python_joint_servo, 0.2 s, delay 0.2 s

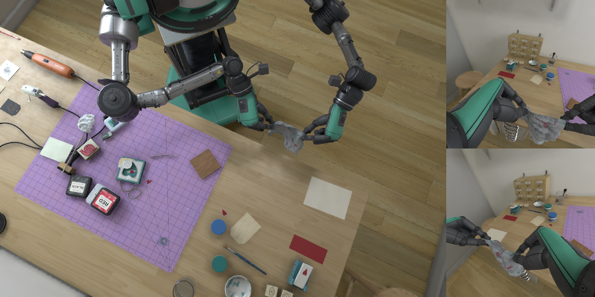R joints 91 29 -87 121 28 -86 146, 522 57 176, 39 60 -70, 80 -59 -6, 0, tips 15 39 125, 17 53 126, 7 45 63, -10 43 56, -22 42 51. L joints 58 41 -30 92 82 -68 26, 602 134 187, -17 -63 -76, -97 26 0, 0, tips 15 -37 126, 17 -49 125, 6 -45 63, -10 -43 56, -22 -42 51. Torso joints 181. Camera 761 -202 1046, -25 10 -96, 39 92 0
right.servo_j([1.589, 0.499, -1.510, 2.106, 0.487, -1.502, 2.540])
right.gripper.move(0.000)
right.move_thumb(0.015, 0.039, 0.125)
right.move_index(0.017, 0.053, 0.126)
right.move_middle(0.007, 0.045, 0.063)
right.move_ring(-0.010, 0.043, 0.056)
right.move_little(-0.022, 0.042, 0.051)
left.servo_j([1.016, 0.723, -0.516, 1.603, 1.428, -1.195, 0.446])
left.gripper.move(0.000)
left.move_thumb(0.015, -0.037, 0.126)
left.move_index(0.017, -0.049, 0.125)
left.move_middle(0.006, -0.045, 0.063)
left.move_ring(-0.010, -0.043, 0.056)
left.move_little(-0.022, -0.042, 0.051)
torso.move(0.181)

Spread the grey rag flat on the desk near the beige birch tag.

right.servo_j([1.623, 0.339, -1.546, 2.049, 0.494, -1.762, 2.643])
right.move_thumb(0.017, 0.057, 0.119)
right.move_index(0.019, 0.037, 0.119)
right.move_ring(-0.010, 0.044, 0.055)
left.servo_j([0.908, 0.789, -0.474, 1.679, 1.425, -1.127, 0.493])
left.move_thumb(0.016, -0.055, 0.120)
left.move_index(0.020, -0.034, 0.119)
left.move_ring(-0.011, -0.042, 0.056)
left.move_little(-0.021, -0.041, 0.051)
